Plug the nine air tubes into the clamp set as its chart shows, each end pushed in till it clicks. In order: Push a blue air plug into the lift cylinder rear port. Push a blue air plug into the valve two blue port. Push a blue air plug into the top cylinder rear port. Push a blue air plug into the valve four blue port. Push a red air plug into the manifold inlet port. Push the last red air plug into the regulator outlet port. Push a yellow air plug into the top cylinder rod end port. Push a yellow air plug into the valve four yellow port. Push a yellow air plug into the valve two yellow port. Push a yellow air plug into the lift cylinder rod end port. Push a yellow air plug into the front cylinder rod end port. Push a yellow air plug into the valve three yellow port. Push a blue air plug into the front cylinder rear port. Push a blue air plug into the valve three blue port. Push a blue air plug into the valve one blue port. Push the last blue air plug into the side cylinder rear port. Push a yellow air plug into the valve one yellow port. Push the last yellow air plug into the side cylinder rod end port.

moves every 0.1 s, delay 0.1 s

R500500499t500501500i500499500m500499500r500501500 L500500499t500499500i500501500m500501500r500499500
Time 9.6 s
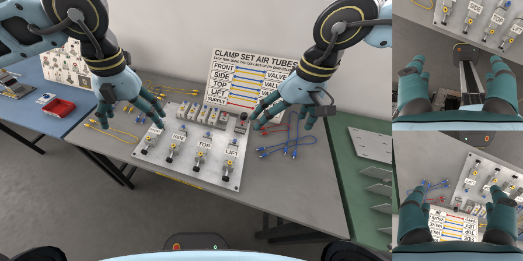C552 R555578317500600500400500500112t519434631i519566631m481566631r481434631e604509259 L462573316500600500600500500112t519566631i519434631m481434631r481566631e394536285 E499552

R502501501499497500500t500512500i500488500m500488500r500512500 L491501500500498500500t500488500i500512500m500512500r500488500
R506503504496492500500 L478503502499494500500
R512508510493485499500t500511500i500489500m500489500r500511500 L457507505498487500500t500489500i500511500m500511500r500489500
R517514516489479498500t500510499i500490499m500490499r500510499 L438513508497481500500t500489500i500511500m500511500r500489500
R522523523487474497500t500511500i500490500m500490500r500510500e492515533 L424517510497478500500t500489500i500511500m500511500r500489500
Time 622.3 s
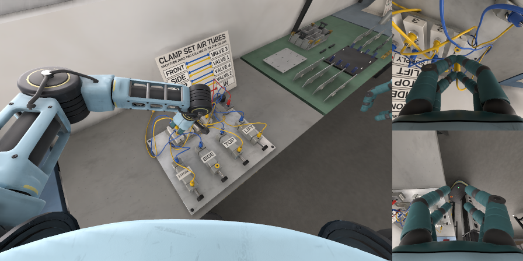C558 R639595325488599492553500415025t519480631i519521631m481520631r481479631e622548256 L483630337466591525442500419000t519504632i519493633m481492632r481505632e429560308 E502557

Lt500490495i500516492m500514493r500488494
Lt500489495i500517492m500515493r500486494
Lt500490496i500516493m500513494r500488495
Lt500491496i500514494m500512495r500490495
Lr500490495
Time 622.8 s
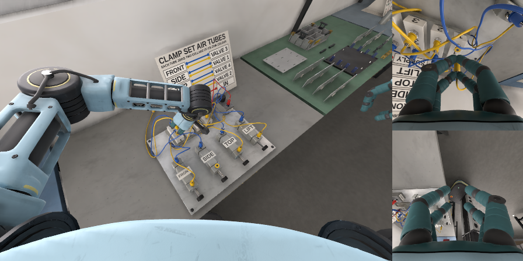C558 R639595325488599492553500415025t519480631i519521631m481520631r481479631e622548256 L483630337466591525442500419000t519503632i519493633m481492633r481504632e429560308 E502557

hold
Li500515493m500513494r500489495
Lt500490495i500516492m500514493r500488494
Lt500489494i500518491m500515492r500486493
Lt500490495i500517492m500514493r500487494
Lt500492496i500514494m500512495r500490495
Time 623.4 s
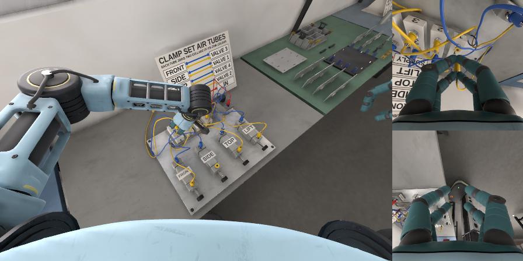C558 R639595325488599492553500415025t519480631i519521631m481520631r481479631e622548256 L483630337466591525442500419000t519503632i519493633m481492632r481504632e429560308 E502557

hold
hold
Lt500491496i500515493m500513494r500489495
Lt500490495i500516492m500514493r500488494
Lt500489495i500517492m500515493r500487494
Lt500491496i500515493m500513494r500489495
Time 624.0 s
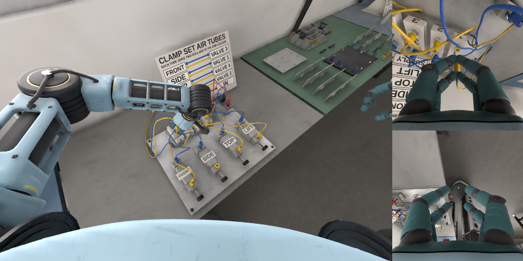C558 R639595325488599492553500415025t519480631i519521631m481520631r481479631e622548256 L483630337466591525442500419000t519503632i519493633m481492632r481505632e429560308 E502557

Li500514493m500512494r500490495
hold
Li500514494m500512495
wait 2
Li500515493m500513494r500489495
Lt500490495i500517492m500514493r500488494
Lt500489494i500518491m500516492r500486493
Lt500491496i500514493m500512494r500490495
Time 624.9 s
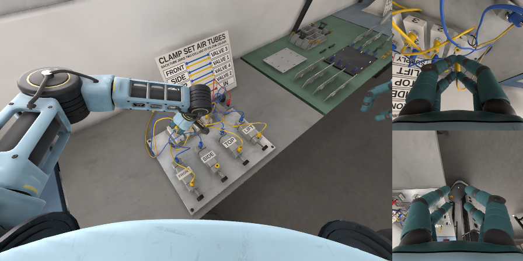C558 R639595325488599492553500415025t519480631i519521631m481520631r481479631e622548256 L483630337466591525442500419000t519503632i519492633m481492632r481505632e429560308 E502557

Li500514494m500512495
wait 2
Li500515493m500513494r500489495
Lt500490495i500516492m500514493r500488494
Li500518492m500515493r500487494
Lt500492496i500515493m500512494r500490495
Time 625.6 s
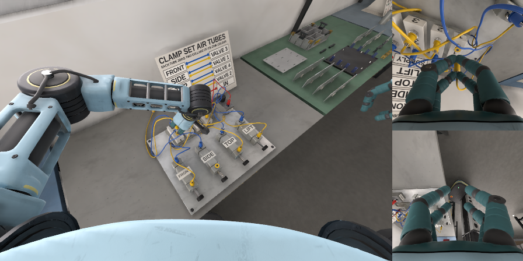C558 R639595325488599492553500415025t519480631i519521631m481520631r481479631e622548256 L483630337466591525442500419000t519503632i519492633m481492632r481505632e429560308 E502557

Li500514494m500512495
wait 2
Lt500491496i500515493r500489495
Lt500490496i500516493m500514494r500488495
Lt500490495i500518492m500515493r500487494
Lt500491496i500516493m500513494r500489495
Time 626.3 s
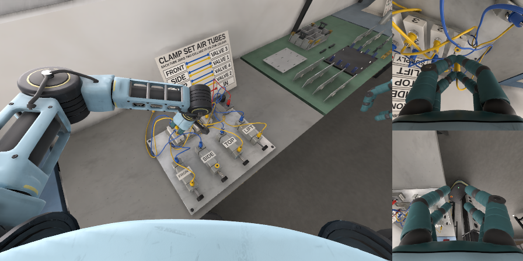C558 R639595325488599492553500415025t519480631i519521631m481520631r481479631e622548256 L483630337466591525442500419000t519503632i519492633m481492632r481505632e429560308 E502557

Lt500492496i500514493m500512494r500490495
hold
hold
hold
Li500515494m500512495
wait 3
Lt500491496i500516493m500514494r500488495
Lt500490495i500517492m500515493r500487494
